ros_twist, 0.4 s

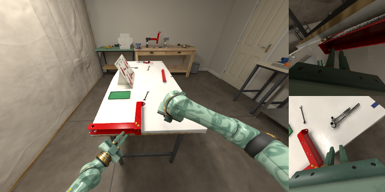R 542 -125 143, 52 -7 -85, -39 -91 -16, 17. L 490 115 47, 86 -50 1, 38 67 63, 14. Base. Head 0 35. Camera 178 0 533, 82 0 -57, 0 -100 0

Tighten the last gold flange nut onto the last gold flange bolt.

right_twist: {linear: {x: -0.001, y: -0.148, z: 0.011}, angular: {x: -0.38, y: -0.39, z: 1.23}}
right_gripper: {position: 0.017}
left_twist: {linear: {x: -0.004, y: 0.007, z: 0.033}, angular: {x: 1.61, y: -0.91, z: 0.01}}
left_gripper: {position: 0.014}
cmd_vel: {linear: {x: 0.000, y: 0.000}, angular: {z: 0.000}}
head: {pan: 0.00, tilt: 0.00}
